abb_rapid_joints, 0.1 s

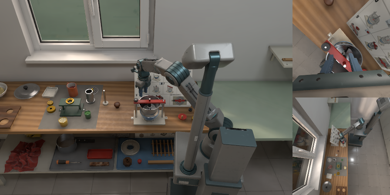R joints -76 40 -37 88 26 61 152, 410 441 217, 0 0 -100, 87 -50 0, 42. Torso joints 497. Base. Camera -811 312 1272, 74 7 -67, 10 -99 1
MoveAbsJ [-75.7,39.7,-36.6,88.1,26.0,60.7,152.3], vmax, fine, tool0;
g_MoveTo 42.3;
Set_torso [497.3];
Set_base [0.0,0.0,0.0];

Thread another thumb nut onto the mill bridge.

MoveAbsJ [-68.8,36.2,-32.9,92.5,22.4,57.9,130.1], vmax, fine, tool0;
g_MoveTo 45.3;
